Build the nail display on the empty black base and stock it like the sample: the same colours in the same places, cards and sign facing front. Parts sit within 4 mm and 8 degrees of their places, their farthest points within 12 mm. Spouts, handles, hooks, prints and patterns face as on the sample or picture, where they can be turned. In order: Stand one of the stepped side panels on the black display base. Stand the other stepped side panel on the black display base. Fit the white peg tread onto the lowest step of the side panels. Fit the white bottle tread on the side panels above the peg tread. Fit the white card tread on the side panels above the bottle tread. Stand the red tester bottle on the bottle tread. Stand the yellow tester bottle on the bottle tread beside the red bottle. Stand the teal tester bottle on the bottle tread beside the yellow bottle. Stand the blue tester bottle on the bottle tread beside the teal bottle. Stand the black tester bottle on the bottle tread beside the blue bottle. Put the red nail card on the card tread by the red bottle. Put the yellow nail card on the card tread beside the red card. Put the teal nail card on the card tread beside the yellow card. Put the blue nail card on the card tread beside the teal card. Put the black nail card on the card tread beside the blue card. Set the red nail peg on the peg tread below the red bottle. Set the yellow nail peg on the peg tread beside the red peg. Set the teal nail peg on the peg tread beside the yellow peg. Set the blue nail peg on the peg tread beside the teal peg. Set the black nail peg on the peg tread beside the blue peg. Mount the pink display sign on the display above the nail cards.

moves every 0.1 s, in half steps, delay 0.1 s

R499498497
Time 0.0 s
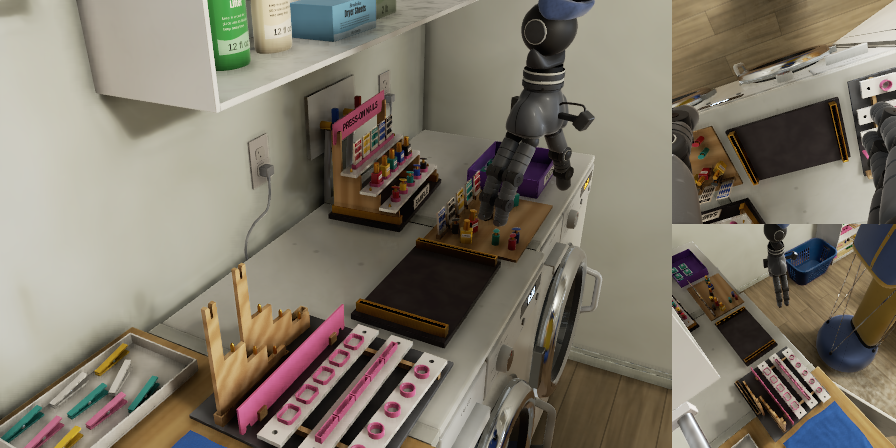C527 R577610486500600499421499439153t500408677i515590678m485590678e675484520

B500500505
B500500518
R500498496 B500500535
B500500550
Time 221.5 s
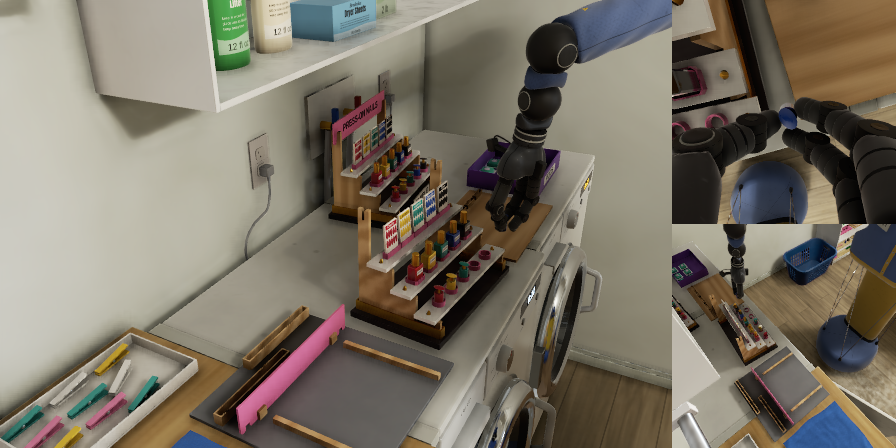C527 R580650539488599510583504555005t500486677i515518679m485509678e685529559

R428500399501540498500e377502463
R440514414500536500500e392508463
R456518435500528500500
R476514461500516500500
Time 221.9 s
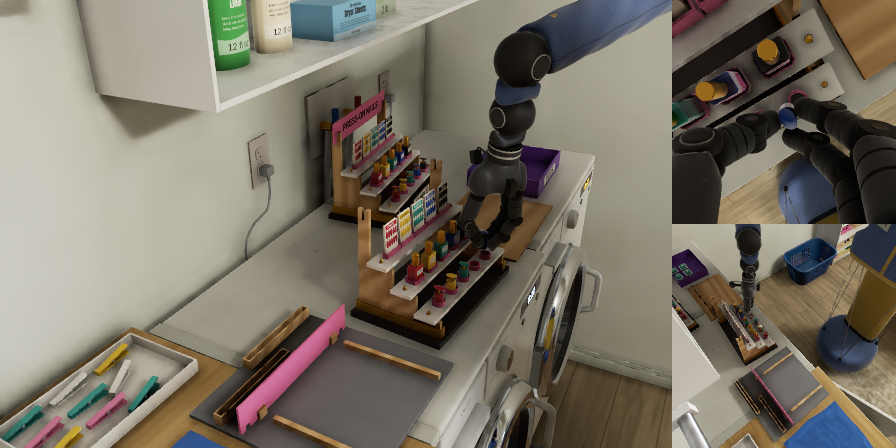C527 R567650522492599513595503532005t500486677i515518679m485509678e666529553

R488506481500508500500
R496500492
hold
hold
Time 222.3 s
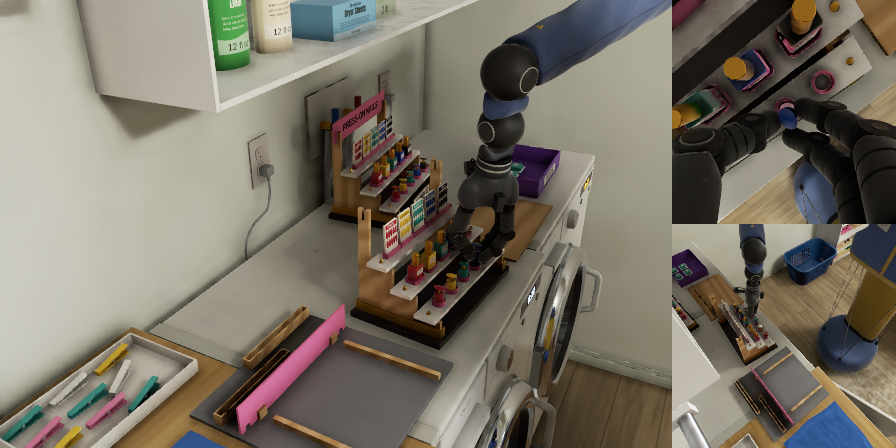C527 R564653517494599514597502524005t500486677i515518679m485509678e659530550

hold
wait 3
R500498496500496500500
R500498496502490501500
R501502496501486503500
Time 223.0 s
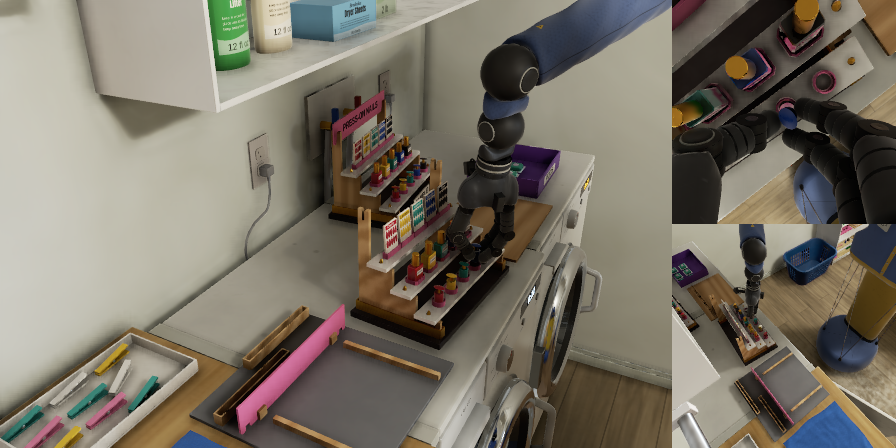C527 R563653516494599514596503527005t500486677i515518679m485509678e659530550

R503504499501484503500
R503506499502488501500
R501506496
R500508496500498500500
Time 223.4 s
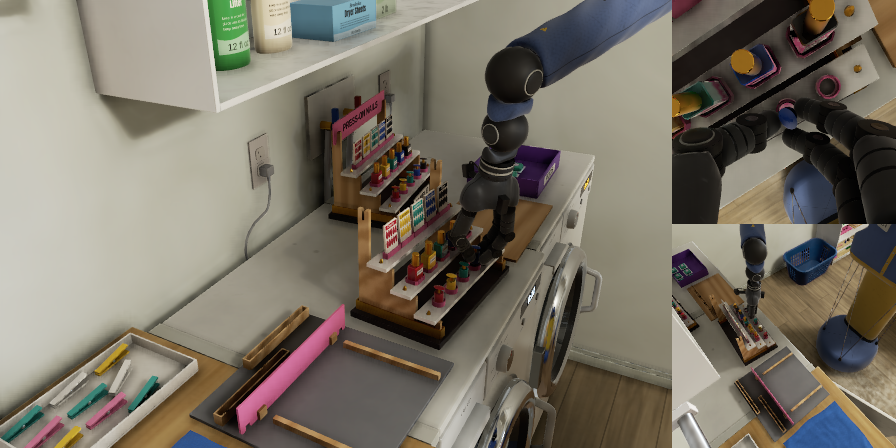C527 R564654517491599514594503535005t500486677i515518679m485509678e660531551

R501508498
R501506498
R501504496
R501502496t500501500i500496499
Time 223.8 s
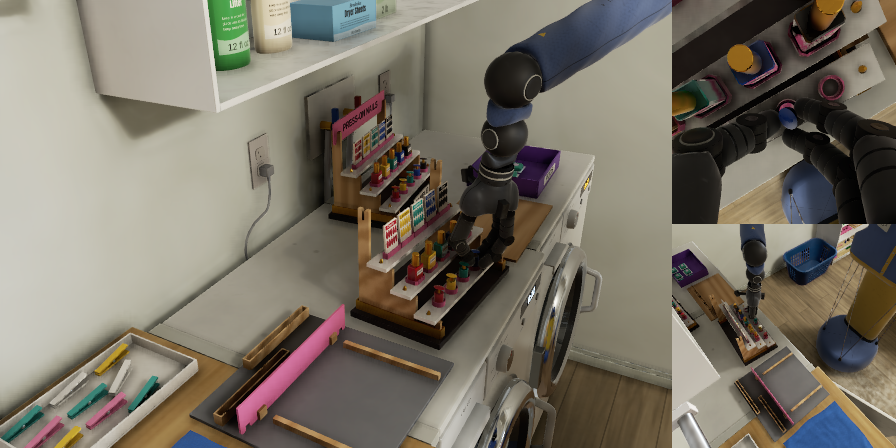C527 R563656516491599514593503536005t500486677i515518679m485509678e660533551

Ri500499500
R501500498t500499500i500501500m500501500
Rt500498500i500503500m500503500
Rt500496500i500504500m500505500
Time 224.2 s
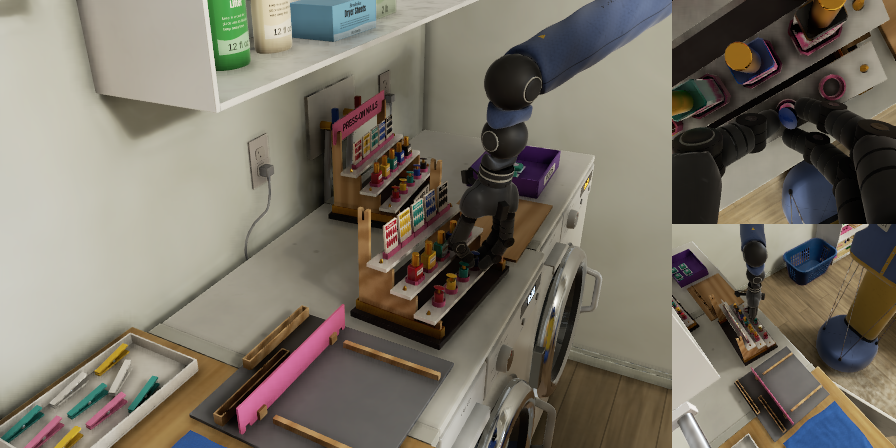C527 R563657516491599514593503536006t500486677i515519679m485509678e660533551

Rt500493500i500506500m500508500
Rt500492499i500505499m500510500
Ri500501499
Ri500498499
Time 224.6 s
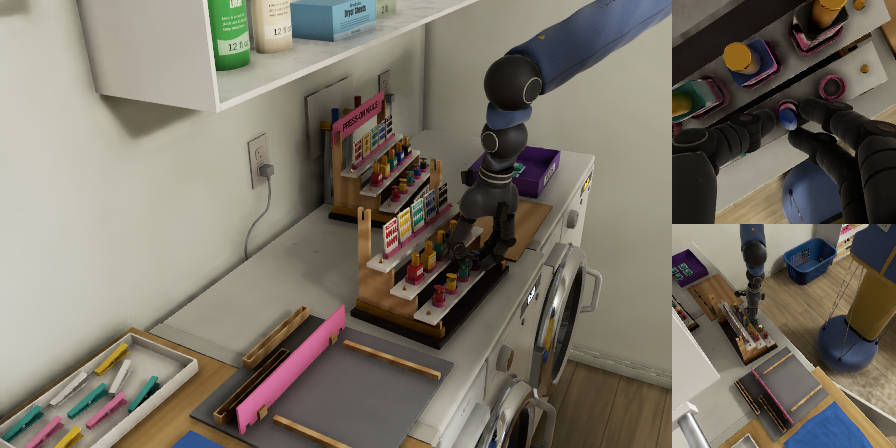C527 R563657517491599514593503536019t500479677i515524679m485517677e660533551

Rt500499500
Ri500498500
R501494496
R501488496
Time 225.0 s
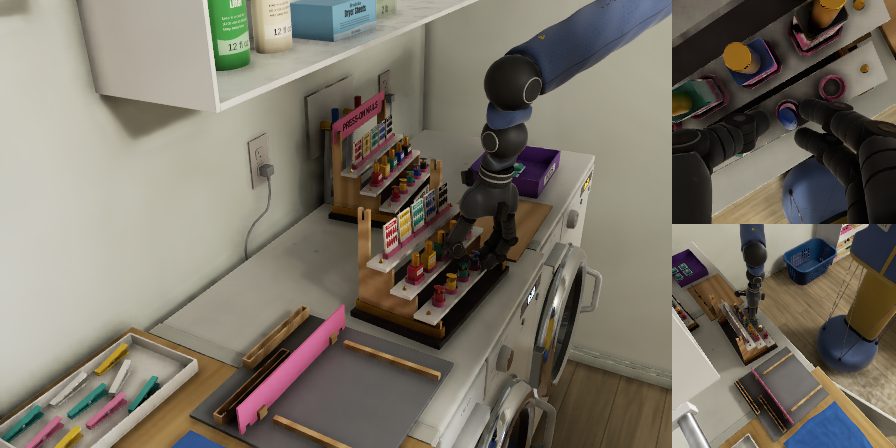C527 R563657517491599514593503536024t500476676i515523678m485521678e660533551

R501478498
R504462500
R513452500498504499500t500498500i500502500m500503500
R531452503496510500500
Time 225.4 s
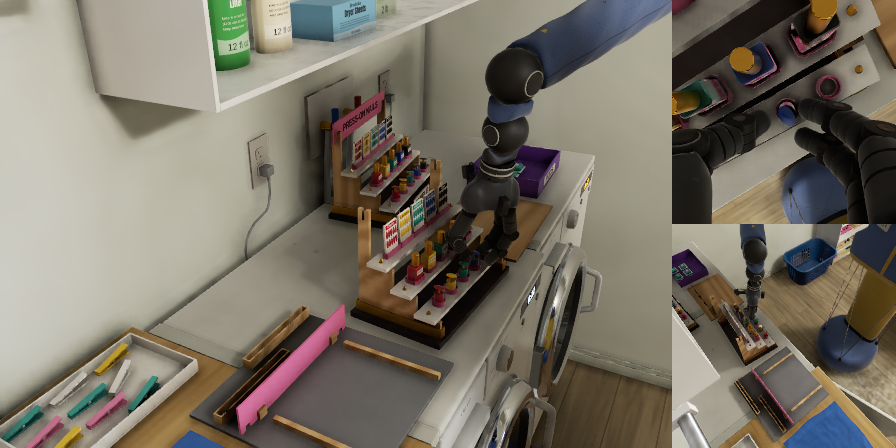C527 R564652517491599514593503536023t500476677i515522678m485521678e663530552

R552460515492518499500e554474516
R574468538488526498500e578462520
R575476562484532498500e595480526
R558494592482536498500e595512531
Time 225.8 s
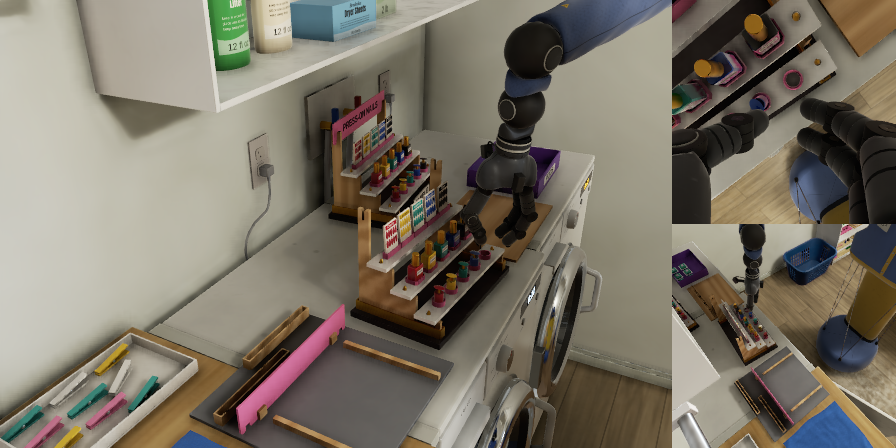C527 R576644522493599508598505521028t500474677i515524678m485524678e679523556

R531510612481538499500e573536527
R501524620483538500500e544538518
R478532618482538502500
R463536612483538505500
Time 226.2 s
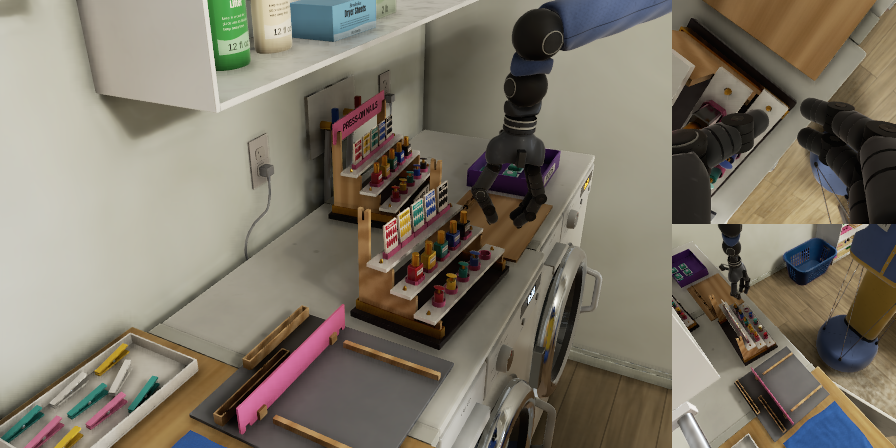C527 R581647543494600498600506496028t500474677i515524678m485524678e689528560

R456536609485538507500
R451538604486536508500
R454536592488534509500
R459530572491528507500
